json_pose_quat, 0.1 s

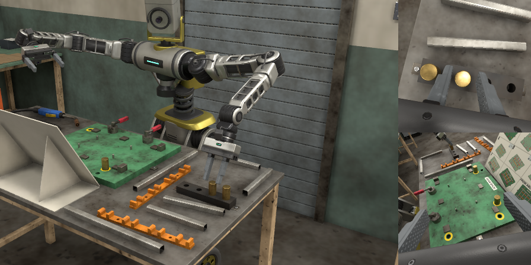R 437 -270 304, 2 91 -42, 100 -2 0, 110. L 371 571 80, 49 9 -87, 18 -98 0, 35. Base. Camera 1321 1393 726, -68 -63 -36, -69 73 2
{"right": {"position": [0.437, -0.270, 0.304], "rotation": [0.377, -0.603, -0.589, -0.383], "gripper": 0.110}, "left": {"position": [0.371, 0.571, 0.080], "rotation": [0.025, -0.962, -0.089, -0.256], "gripper": 0.035}, "base": [0.000, 0.000, 0.000]}

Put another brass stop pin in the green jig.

{"left": {"position": [0.371, 0.571, 0.059], "rotation": [0.025, -0.962, -0.090, -0.256]}}
